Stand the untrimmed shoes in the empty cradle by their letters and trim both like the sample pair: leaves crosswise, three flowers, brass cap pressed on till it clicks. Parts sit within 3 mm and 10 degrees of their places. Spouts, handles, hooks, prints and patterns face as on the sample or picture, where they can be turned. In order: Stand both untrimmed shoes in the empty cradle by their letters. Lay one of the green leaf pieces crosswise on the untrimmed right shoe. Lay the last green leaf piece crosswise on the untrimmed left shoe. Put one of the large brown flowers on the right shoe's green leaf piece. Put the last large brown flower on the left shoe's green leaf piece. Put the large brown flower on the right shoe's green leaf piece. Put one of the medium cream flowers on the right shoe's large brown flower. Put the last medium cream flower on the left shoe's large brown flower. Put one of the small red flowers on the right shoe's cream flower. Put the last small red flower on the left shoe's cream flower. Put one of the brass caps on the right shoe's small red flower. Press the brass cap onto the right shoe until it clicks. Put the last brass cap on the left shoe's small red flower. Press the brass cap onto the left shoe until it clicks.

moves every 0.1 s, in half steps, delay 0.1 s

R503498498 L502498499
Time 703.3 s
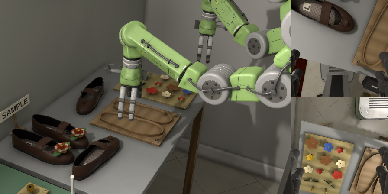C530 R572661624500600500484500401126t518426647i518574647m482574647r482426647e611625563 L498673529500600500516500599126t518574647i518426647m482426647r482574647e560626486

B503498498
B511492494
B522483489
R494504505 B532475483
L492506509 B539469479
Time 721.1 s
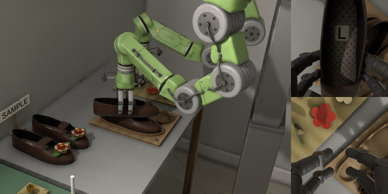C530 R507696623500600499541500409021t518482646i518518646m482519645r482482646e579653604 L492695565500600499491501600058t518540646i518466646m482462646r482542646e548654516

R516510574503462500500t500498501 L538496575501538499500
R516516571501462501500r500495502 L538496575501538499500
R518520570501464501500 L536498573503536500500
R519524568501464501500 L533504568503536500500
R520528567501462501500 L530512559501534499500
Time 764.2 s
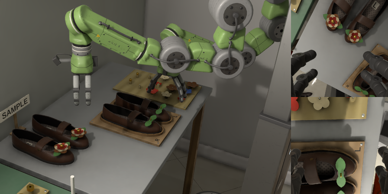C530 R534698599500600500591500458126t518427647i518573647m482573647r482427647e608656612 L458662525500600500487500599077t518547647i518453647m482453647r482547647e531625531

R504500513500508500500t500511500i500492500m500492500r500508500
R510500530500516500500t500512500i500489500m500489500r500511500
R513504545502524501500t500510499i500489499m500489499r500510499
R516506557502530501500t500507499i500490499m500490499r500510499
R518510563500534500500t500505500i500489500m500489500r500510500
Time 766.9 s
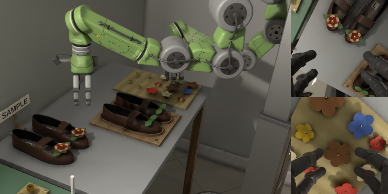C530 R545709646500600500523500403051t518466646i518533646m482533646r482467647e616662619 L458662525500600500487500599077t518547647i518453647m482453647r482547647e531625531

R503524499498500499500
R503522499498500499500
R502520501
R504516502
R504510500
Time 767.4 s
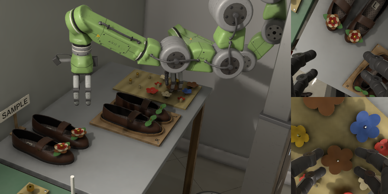C530 R545715646501600498523498403051t518466646i518533646m482533646r482467647e616663619 L458662525500600500487500599077t518547647i518453647m482453647r482547647e531625531

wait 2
Rt500503500i500497500m500497500r500503500
Rt500505500i500495500m500495500r500505500
hold
Rt500505500i500495500m500495500r500504500
Ri500496499m500496499r500504499
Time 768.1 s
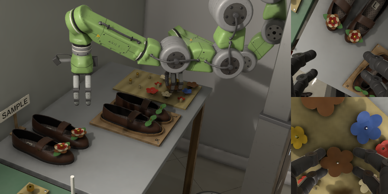C530 R545716646501600498523498403043t518470647i518530647m482529646r482471647e617663619 L458662525500600500487500599077t518547647i518453647m482453647r482547647e531625531

Rr500504499
Rt500502499i500496499m500496499r500504499
hold
Ri500497500
hold
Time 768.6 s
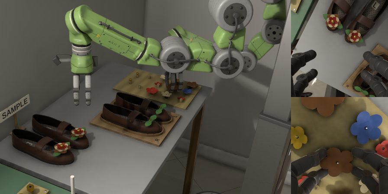C530 R545716646501600498523498403039t518472646i518528646m482528646r482473646e617663619 L458662525500600500487500599077t518547647i518453647m482453647r482547647e531625531

hold
R502488501500498500500
R501474498500496500500
R500460496500490500500m500498500
R497450487500482500500i500496499m500499500
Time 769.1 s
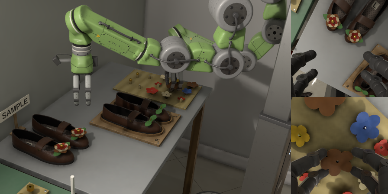C530 R545714646501600498524498403039t518473646i518528647m482526646r482473646e616663619 L458662525500600500487500599077t518547647i518453647m482453647r482547647e531625531

R488456461500474500500
R477470430500470500500
R468478412500468500500
R465480404499466502500
R466482403499464502500e475484487 Le500502500
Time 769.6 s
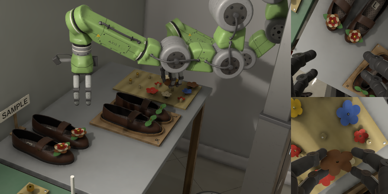C530 R541704635501600499544499410039t518473646i518527646m482526646r482473646e613659618 L458662525500600500487500599077t518547647i518453647m482453647r482547647e531625531

R467482401499464502500
R465486400499466502500
R465490400499466502500
R464496402499466502500
R466500403497466501500
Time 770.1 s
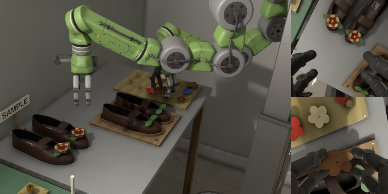C530 R530700605500600501573500432039t518473646i518527646m482526646r482473646e605656613 L458662525500600500487500599077t518547647i518453647m482453647r482547647e531625531

R466500407497466501500
R470500416499470502500
R479500436499478502500
R487500460499486502500
R496500482
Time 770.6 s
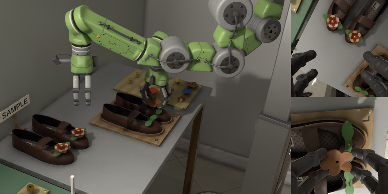C530 R521700581500600501589500455039t518473646i518527646m482526646r482473646e594653605 L458662525500600500487500599077t518547647i518453647m482453647r482547647e531625531

R500498496497498501500
hold
hold
R501500489
R500502473
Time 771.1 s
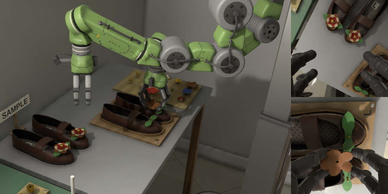C530 R520700579500600500591500458039t518473646i518527646m482526646r482473646e592653604 L458662525500600500487500599077t518547647i518453647m482453647r482547647e531625531

R497502456500498500500
R496502445
R496504445
R497504452499498502500
R500508469
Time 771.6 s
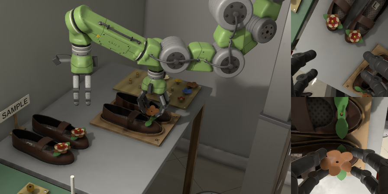C530 R519701567500600500591500459039t518473646i518527646m482526646r482473646e589651598 L458662525500600500487500599077t518547647i518453647m482453647r482547647e531625531

R503512486
R502508496
hold
hold
hold
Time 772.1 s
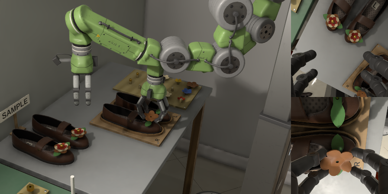C530 R519704562500600500592500460039t518473646i518527646m482526646r482473646e588651596 L458662525500600500487500599077t518547647i518453647m482453647r482547647e531625531

R503500504491500504500
R504502504482500509500
R504504504483500507500
R504506504491500504500
R504508502
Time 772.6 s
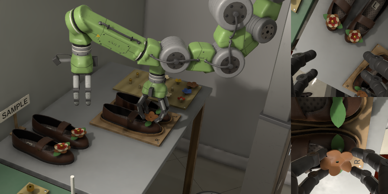C530 R519705563495599490592500460039t518473646i518527646m482526646r482473646e591654600 L458662525500600500487500599077t518547647i518453647m482453647r482547647e531625531

R502510501
hold
Rt500501500m500498500
R502498501
hold
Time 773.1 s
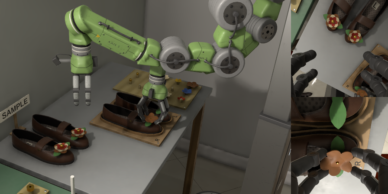C530 R519706563495599489592500460038t518473646i518527646m482527646r482473646e592655600 L458662525500600500487500599077t518547647i518453647m482453647r482547647e531625531

Rt500503500i500495499m500496499r500505499
R503500499t500506499i500489497m500491498r500510498
R503502499i500490498r500509498
Rt500501500i500497500m500499500r500502500
Rt500496500i500503500m500506501r500497500
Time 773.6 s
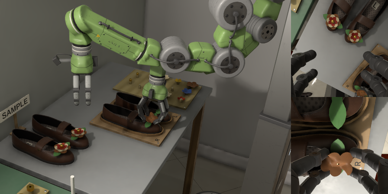C530 R519707563495599489592500460033t518476646i518525646m482521645r482476646e592655600 L458662525500600500487500599077t518547647i518453647m482453647r482547647e531625531

Rt500494501i500505501m500508502r500495501
Rt500494501i500506501m500507501r500494501
Rt500493500i500508500m500509500r500492500
Rt500494500i500506500m500507500r500494500
Rt500495500r500495500
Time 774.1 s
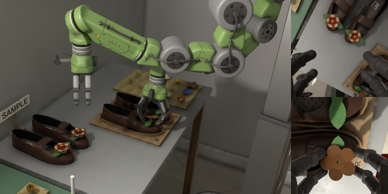C530 R519707563495599489592500460046t518469646i518531647m482531647r482470646e592655600 L458662525500600500487500599077t518547647i518453647m482453647r482547647e531625531

Rt500498500i500502500
hold
R504496502
R504482502500502500500
R504466502500504500500m500499500r500501500
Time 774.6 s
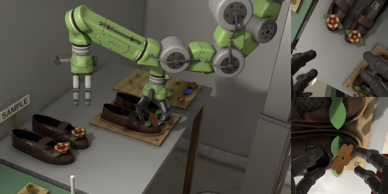C530 R519706563495599490591500460052t518465646i518533646m482534647r482466646e592655600 L458662525500600500487500599077t518547647i518453647m482453647r482547647e531625531

R511458514500508500500t500504499i500494499m500494499r500506499
R520460532501510498500t500501500i500499500m500499500r500501500
R534476557504510497500t500503500i500495500m500495500r500505500
R546492579504510497500t500499501i500502501m500502501r500498501
R552500589503512499500m500502500
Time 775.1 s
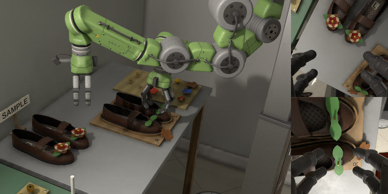C530 R524698572495599491588500452047t518468646i518530646m482530646r482470646e596655603 L458662525500600500487500599077t518547647i518453647m482453647r482547647e531625531

R552500589504512497500i500503500r500497500
R551500590504512497500
R551502590504512497500
R552504589504512497500
R552506589504512497500
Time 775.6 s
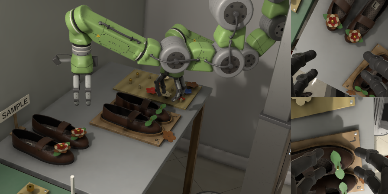C530 R537698597495600493582500442050t518467647i518533646m482533646r482467647e612658613 L458662525500600500487500599077t518547647i518453647m482453647r482547647e531625531

R553512591504512496500
R551516590504512496500
R552518589504512497500
R552520589504512497500
R550520588505510498500
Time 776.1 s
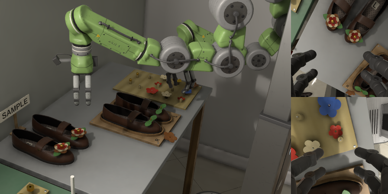C530 R551701621497600495575500433050t518467647i518533646m482533646r482467647e626658615 L458662525500600500487500599077t518547647i518453647m482453647r482547647e531625531

R550520588505512498500
R552520589504512496500
R552520589504512496500
R547520584504510497500
R543518575504510497500
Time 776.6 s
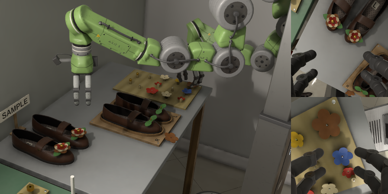C530 R563706643498600498568500426050t518467647i518533646m482533646r482467647e633659612 L458662525500600500487500599077t518547647i518453647m482453647r482547647e531625531

R533514559504508497500
R523510538503506499500
R513504520
hold
hold
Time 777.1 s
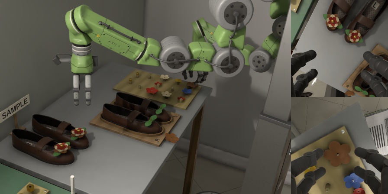C530 R570709656499600499563500422050t518467647i518533646m482533646r482467647e632659611 L458662525500600500487500599077t518547647i518453647m482453647r482547647e531625531

hold
R502512501499500497500 L503498499500490500500
R504522502 L503498499500478500500
R502524501498500499500 L502498501500474500500
R503520499 L502498501500474500500
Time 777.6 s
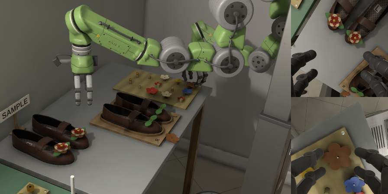C530 R570712656501600499563499422050t518467647i518533646m482533646r482467647e631659611 L458662525500600500477500597077t518547647i518453647m482453647r482547647e531625531

R503518499 L503498499500474500500
R502518501 L503498499500476500500
L504498500500486500500
R503502499
hold
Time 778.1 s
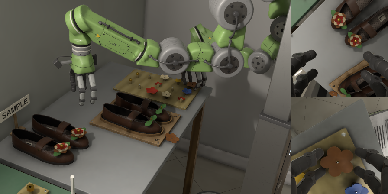C530 R570716656501600499563498422050t518467647i518533646m482533646r482467647e631661611 L458662525500600500459500591077t518547647i518453647m482453647r482547647e530626531

Rt500503500i500497500m500498500r500503500 L502498501499500502500
Rt500505500i500495500m500495500r500505500
Rt500505500 L502498501500500500500
Rt500502500i500498500m500498500r500502500
Rt500502500i500497500m500498500r500503500 L503498499
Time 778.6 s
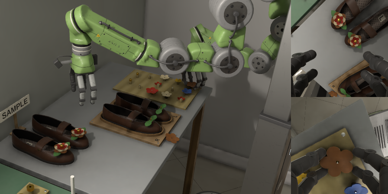C530 R570716656501600499563499422042t518471647i518529646m482529646r482471647e632661611 L458662525500600500459500591077t518547647i518453647m482453647r482547647e530626531

Ri500498500m500498500
Rt500502500
hold
Rt500502499
Rt500501499
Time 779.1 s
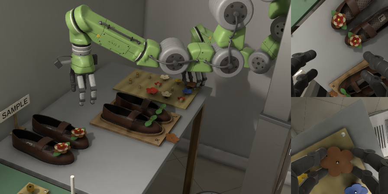C530 R570716656501600499563499422040t518472647i518528647m482528647r482472647e632661611 L458662525500600500459500591077t518547647i518453647m482453647r482547647e530626531

hold
hold
Ri500498499
L504498502
L505498503
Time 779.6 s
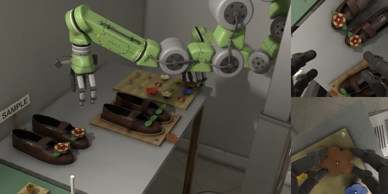C530 R570716656501600499563498422040t518472646i518528646m482528647r482472647e632661611 L458662525500600500459500591077t518547647i518453647m482453647r482547647e530626531

hold
hold
Ri500499500 L503498499
hold
R502494501r500502499
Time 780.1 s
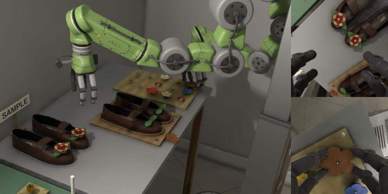C530 R570716656501600499563498422040t518472646i518528646m482528647r482472647e632661611 L458662525500600500459500591077t518547647i518453647m482453647r482547647e531626531

R502484501500498500500t500501500
R501470498500496500500e497500501 Le503490499
R499456497500492500500
R491456482500490500500
R476468459500486500500
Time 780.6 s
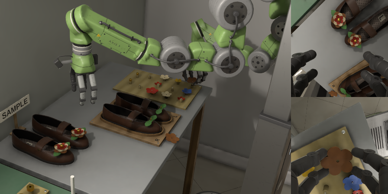C530 R570709656501600499566499425039t518473646i518528646m482528647r482473646e631660612 L458662525500600500459500591077t518547647i518453647m482453647r482547647e531625531

R463478439500484500500
R455486424500484500500
R449490419499482502500
R448490416499482502500
R448490416499482502500
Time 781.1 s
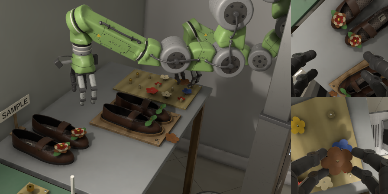C530 R558704637501600500577499436039t518473646i518528646m482528647r482473646e630659614 L458662525500600500459500591077t518547647i518453647m482453647r482547647e531625531

R450492417497482501500
R450490417497482501500
R447490418499484502500
R450490421499484502500
R454490426499484502500
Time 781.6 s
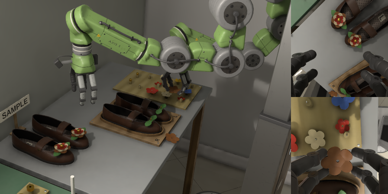C530 R543702614501600501586500450039t518473646i518528646m482528647r482473646e619659615 L458662525500600500459500591077t518547647i518453647m482453647r482547647e531625531

R462492438498486504500
R473494455496490503500
R487496476
R497496492499498502500
hold
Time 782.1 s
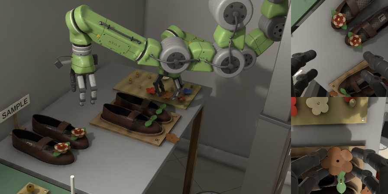C530 R535700601500600500591500458039t518473646i518528646m482528647r482473646e609658613 L458662525500600500459500591077t518547647i518453647m482453647r482547647e531625531

R502498501500500500500
hold
R502500501
R499500493
R492500476
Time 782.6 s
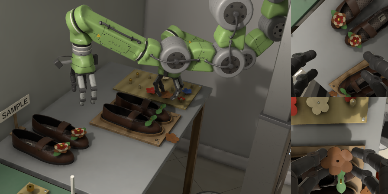C530 R535700601500600500591500458039t518473646i518528646m482528647r482473646e609658613 L458662525500600500459500591077t518547647i518453647m482453647r482547647e531625531

R486502457500498500500
R479504438
R479506438499498502500
R485508454
R493512474
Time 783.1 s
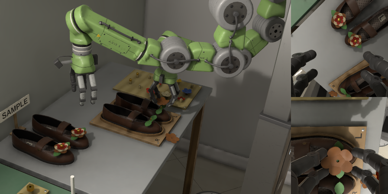C530 R530702588500600501591500460039t518473646i518528646m482528647r482473646e603657609 L458662525500600500459500591077t518547647i518453647m482453647r482547647e531625531

R500512491
R503512499
R504512502
R502508501
hold
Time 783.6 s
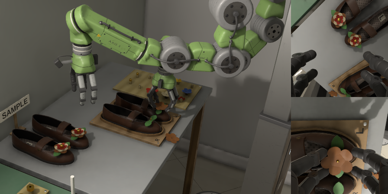C530 R529706585500600500591500459039t518473646i518528646m482528647r482473646e602658608 L458662525500600500459500591077t518547647i518453647m482453647r482547647e531625531

R502500501
hold
hold
hold
R502504501
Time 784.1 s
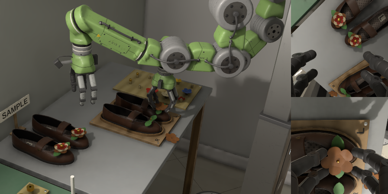C530 R529706585500600500591500459039t518473646i518528646m482528647r482473646e602659608 L458662525500600500459500591077t518547647i518453647m482453647r482547647e531625531

R502506501
R502504501t500499500i500501500m500501500r500498500
Rt500495500i500504500m500504500r500494500
Rt500492500i500507500m500507500r500492500
hold
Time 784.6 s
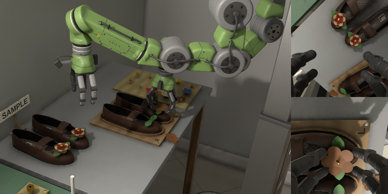C530 R529707586500600500591500459044t518470646i518530646m482530647r482470646e602659608 L458662525500600500459500591077t518547647i518453647m482453647r482547647e531625531

hold
hold
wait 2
R503480499
R504464497500502500500t500497500i500503500m500503500r500496500
R510464489498510499500t500496500i500504500m500504500
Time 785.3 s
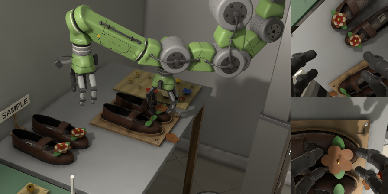C530 R529706586500600500591500460054t518465646i518535646m482535647r482466646e602658608 L458662525500600500459500591077t518547647i518453647m482453647r482547647e531625531

R514474480497520501500
R516486472496530503500
R521496468496536503500r500499501
R521502466496536503500
R521504466496536503500
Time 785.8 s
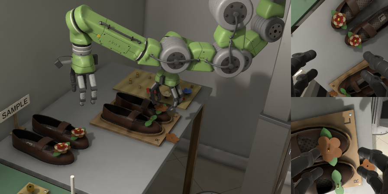C530 R532700580498600498583500444061t518461646i518538646m482538647r482462646e603658607 L458662525500600500459500591077t518547647i518453647m482453647r482547647e531625531

R521504466496536503500
R522504464496538503500
R521504463496538503500
R520502465496536504500
R521502466497536505500
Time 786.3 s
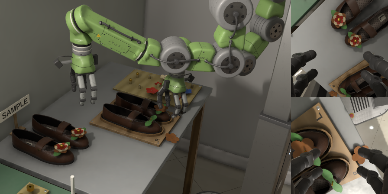C530 R537701571494600496558500419061t518461646i518538646m482539647r482461647e607661605 L458662525500600500459500591077t518547647i518453647m482453647r482547647e531625531

R522504464498538504500
R522504464497538505500
R522504464497536505500
R521506468498536504500
R518506469498536504500
